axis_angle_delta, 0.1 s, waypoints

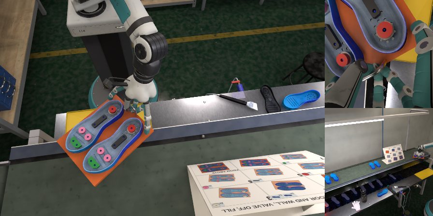R 637 162 373, 23 -31 -92, -58 72 -38, 0, tips 0 -3 142, 89 -29 145, 6 6 146, -5 6 147, -89 -29 145. Base. Camera 961 216 1035, -43 6 -90, 14 99 0

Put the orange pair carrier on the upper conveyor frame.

position: 1.9 -0.2 0.2; rotation: -0.09 -0.12 0.99 7.3; gripper: 1.3; thumb: 0.0 1.5 -1.1; index: 0.0 0.0 0.0; middle: -1.4 -1.8 -1.7; ring: 1.5 -1.8 -1.7; little: 0.0 0.0 0.0
base: 0.0 0.0 0.0
